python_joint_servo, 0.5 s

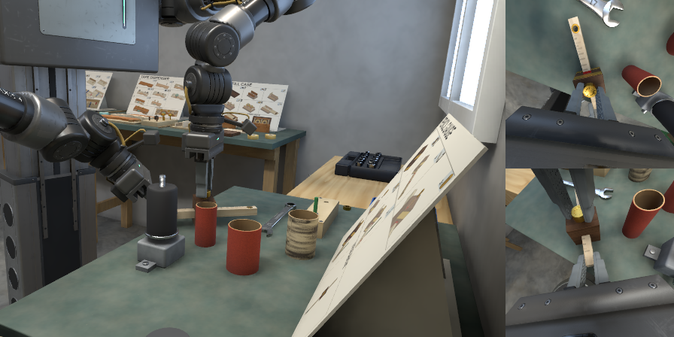R joints 62 20 -123 120 6 -55 75, 368 24 32, 39 59 -71, 83 -55 1, 15. L joints 96 5 -126 113 -54 -8 -137, 406 82 75, 0 0 -100, 49 -87 0, 24. Torso joints 874. Camera 967 -461 306, -61 76 -23, 77 64 6
right.servo_j([1.089, 0.358, -2.149, 2.088, 0.098, -0.959, 1.302])
right.gripper.move(0.015)
left.servo_j([1.668, 0.081, -2.208, 1.969, -0.949, -0.139, -2.387])
left.gripper.move(0.024)
torso.move(0.874)

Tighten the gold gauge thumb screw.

right.servo_j([1.090, 0.357, -2.149, 2.088, 0.096, -0.957, 1.303])
right.gripper.move(0.000)
left.servo_j([1.686, 0.069, -2.237, 1.970, -0.915, -0.132, -2.776])
left.gripper.move(0.034)
